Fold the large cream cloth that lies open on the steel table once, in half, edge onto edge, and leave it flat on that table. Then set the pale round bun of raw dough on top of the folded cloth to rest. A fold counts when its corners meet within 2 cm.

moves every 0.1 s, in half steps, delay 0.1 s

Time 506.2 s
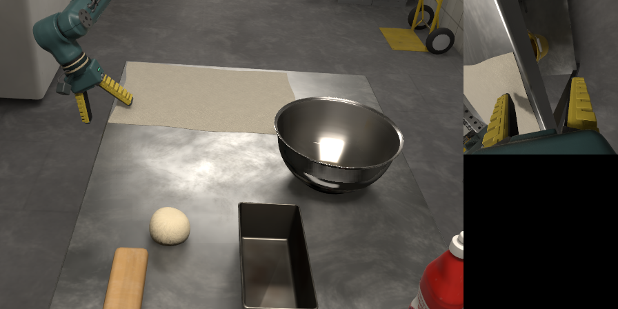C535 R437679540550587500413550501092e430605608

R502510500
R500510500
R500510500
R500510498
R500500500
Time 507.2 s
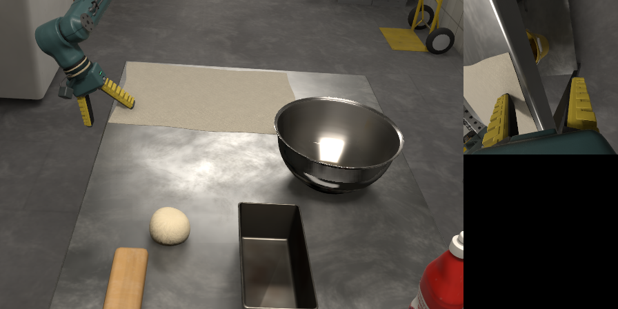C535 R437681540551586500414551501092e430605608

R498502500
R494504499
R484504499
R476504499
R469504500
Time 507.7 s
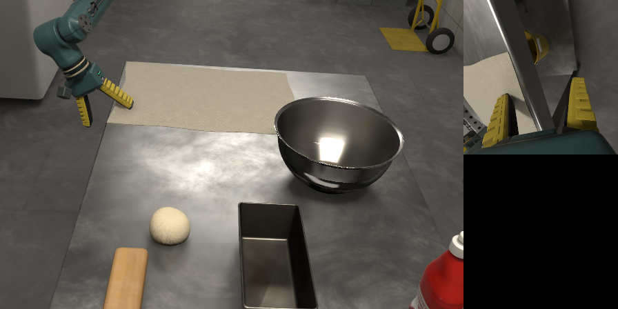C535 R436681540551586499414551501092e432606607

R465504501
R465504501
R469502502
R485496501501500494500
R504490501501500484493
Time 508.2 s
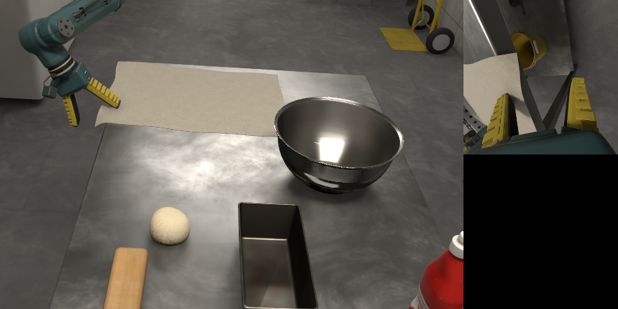C535 R428681540551586499414551501092e441609598

R516486499501500476500
R522486500501500472475
R520484500499500471500
R518482499499500471470
R519480497500500480500
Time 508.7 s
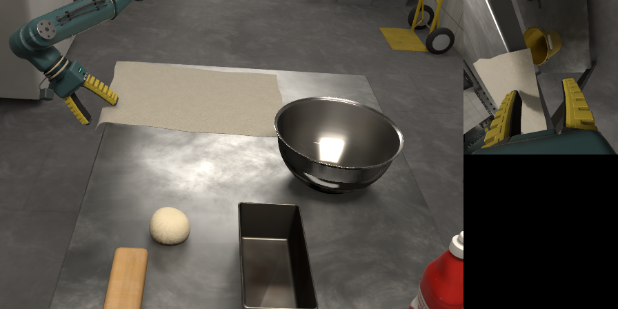C535 R431678540568573499427568501067e445612590

R519476497500500488475
R514478503
R504482501500500498481
R500484498500500498500
R500486498
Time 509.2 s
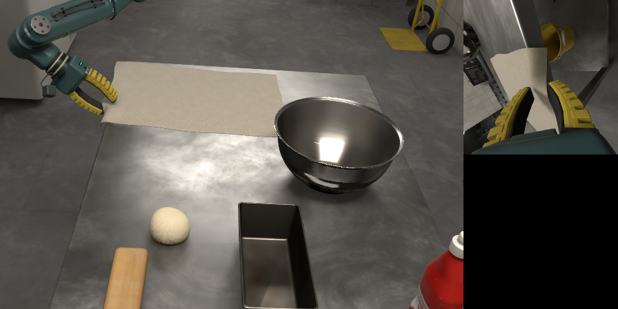C535 R435672539576565499435576501025e445611589

R502492502
hold
hold
R500500498500500500475
hold
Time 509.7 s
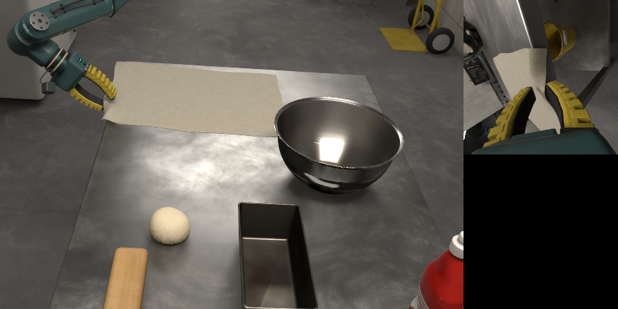C535 R435670540576565499435576501025e445610588

R500500500
hold
hold
hold
R500498500500500502500
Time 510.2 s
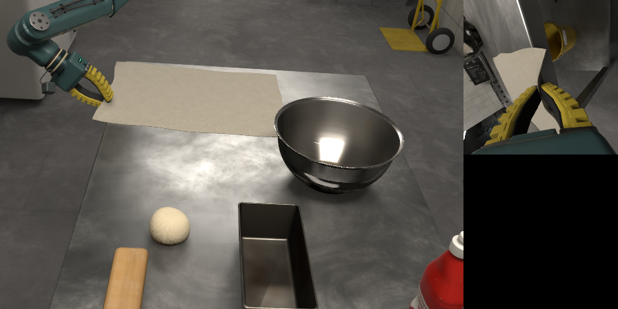C535 R435670540576565499435576501000e445610589

R504492501500500510500
R508484500501502518500
R512478502500502522500
R510478502500502520500e482476562
R506486501500502512500
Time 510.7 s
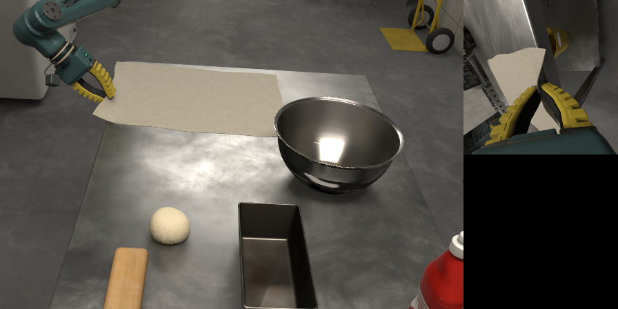C535 R437667540568573499427568502000e444606597

hold
hold
R500500500500500500500
R500500500
hold
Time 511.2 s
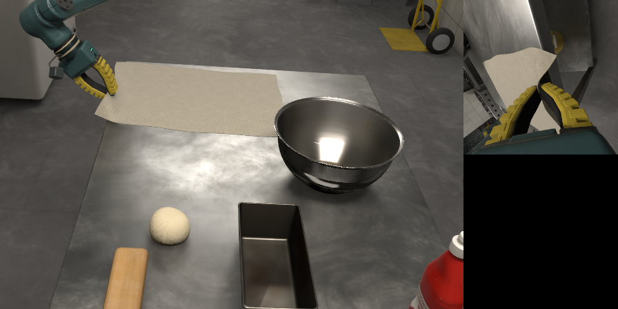C535 R437665540564577498423564502000e442604602

hold
hold
hold
hold
hold
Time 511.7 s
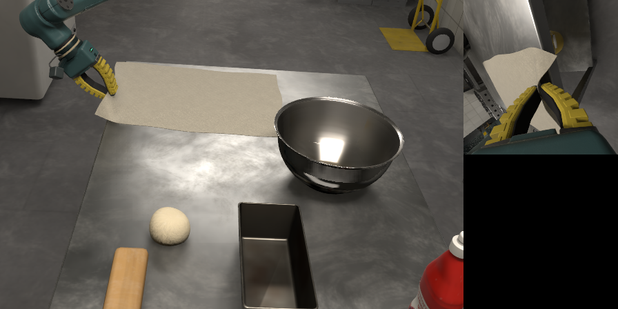C535 R437665540564577498423564502000e442604602

hold
R506500499501500515500e465482532
R510498500501502527500
R510498502500502531500
R511496498501502529500
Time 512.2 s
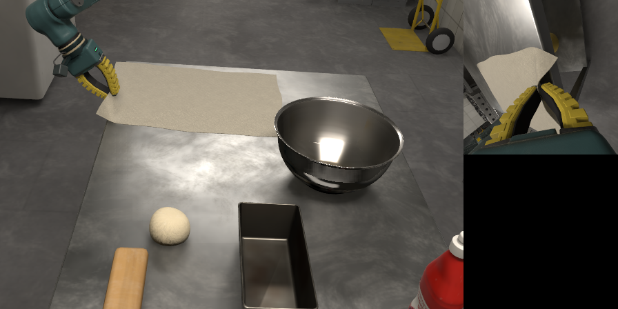C535 R439665540556583499417556503000e434601609

R511496498501502527500
R510496500499502524500
R513496498500500522500
R516498499501500525500
R518498499501500527500
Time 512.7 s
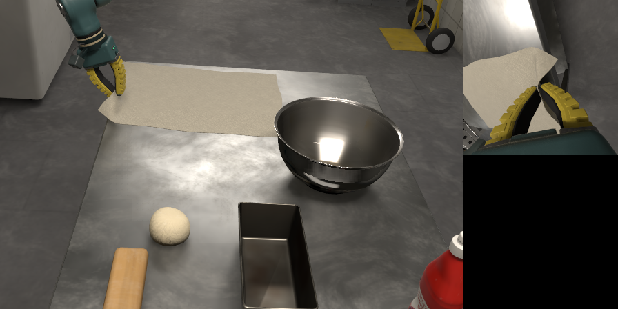C535 R441664539533594499406533504000e391598608

R518500499500500531500
R520500502500500533500
R522500502501500535500
R522500502503502537500
R524500501503502537500
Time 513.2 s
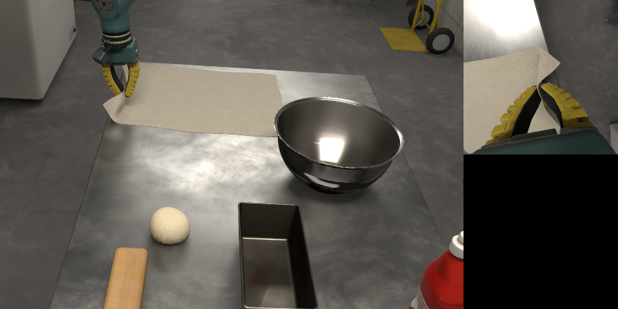C535 R446664539505600500400505504000e379605578

R522500502503500537500
R522500502502500533500e577528468
R524498501501500527500
R526500501502500521500
R526500501501500516500
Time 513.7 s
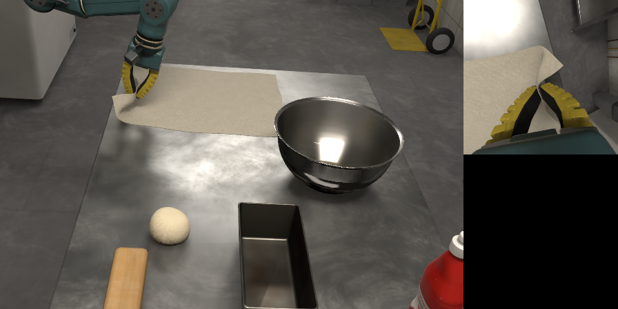C535 R453664540474596501404474505000e398613567

R524498501502500513500
R524498501500498510500
R526500501500500508500
R526500501501500506500
R529500499501500504500
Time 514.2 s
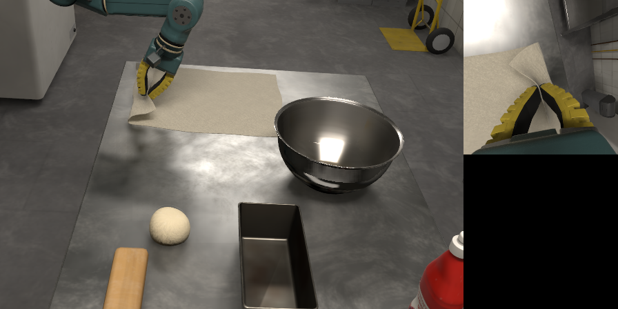C535 R460664540462592502408462505000e411607564

R529500499499500504500
R533498500500500502500
R535498500500500502500
R538498501
R543496500500500502500
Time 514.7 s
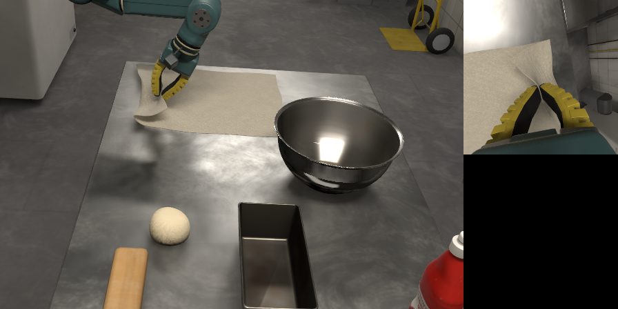C535 R468663540458591502409458505000e421605563

R545496500
R547494499
R547494499502500500500
R549492499
R551488498
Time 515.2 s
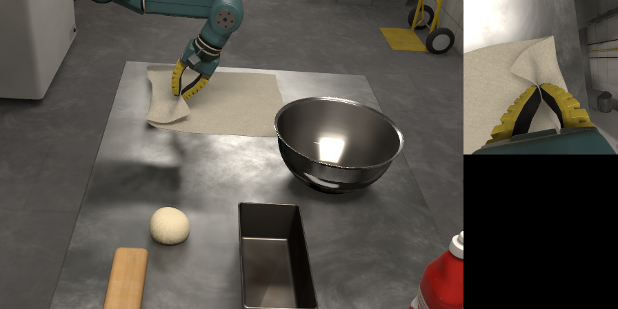C535 R480662540457590502410457505000e434603561

R553484498498500498500
R556482496
R558482497500500498500
R558484497501500496500
R558486495
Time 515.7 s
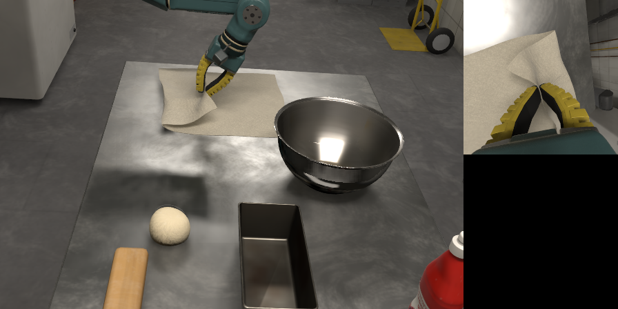C535 R495658539457590502410457505000e448599560

R558490495499500496500
R562490494499500494500
R560492493499500494500
R558496493500500492500
R556500492500500490500
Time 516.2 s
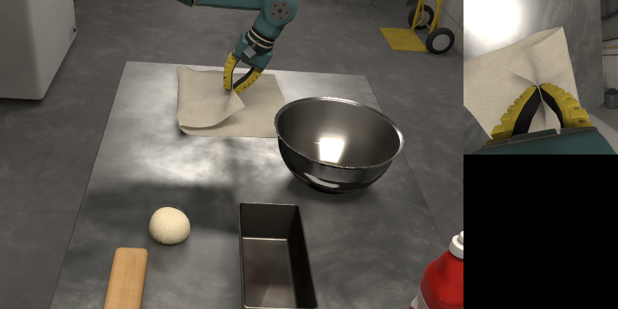C535 R511655537461592502408461505000e462595559

R554502494500500490500
R554502494500500488500
R550504493498500487500
R534504494498500489500
Re508482500
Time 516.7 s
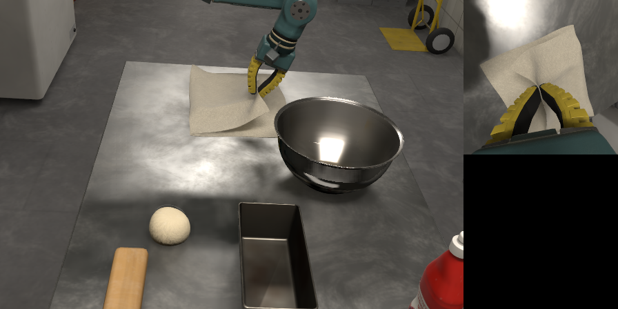C535 R526656536470595502405470505000e472591557

hold
Re502488498
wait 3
Re504490499
Re504490499
R502502500500498500500
R516510499500494500500
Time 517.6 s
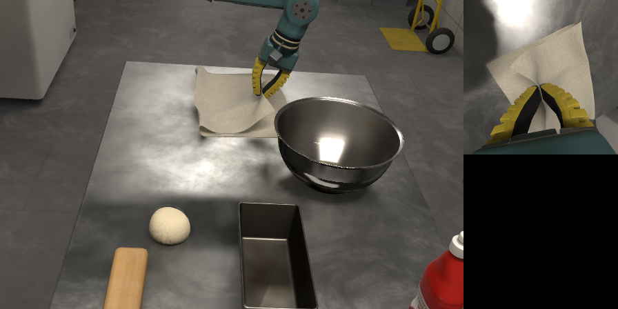C535 R527656535472596501404472505000e473590557

R533518498500488500500
R541520498500486500500
R537522497500488500500
R533524498
R531526498500496498500
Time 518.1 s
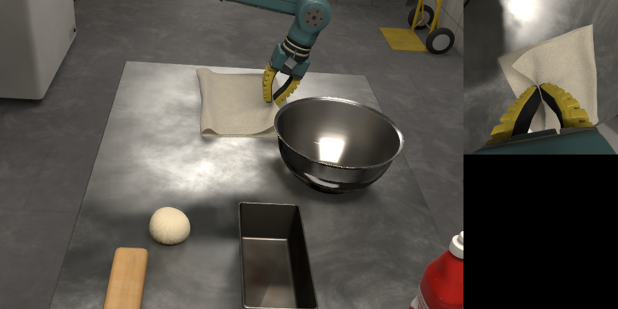C535 R535661535471596499404471496000e482587557

R527526497
R525526497501500496500
R521528498499500494500
R518528499499500494500
R512520500e500520498
